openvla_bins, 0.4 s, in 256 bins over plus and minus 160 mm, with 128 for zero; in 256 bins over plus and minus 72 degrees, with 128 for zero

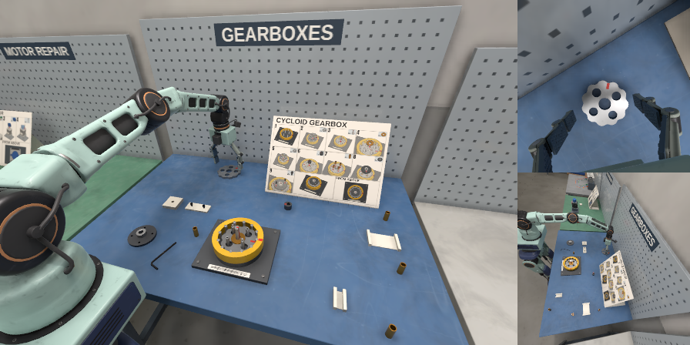R -137 -36 1061, 7 80 59, 86 25 -44, 120. Base. Camera 584, -3 -84 -54

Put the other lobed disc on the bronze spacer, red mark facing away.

129 141 136 128 128 128 222 128 128 128
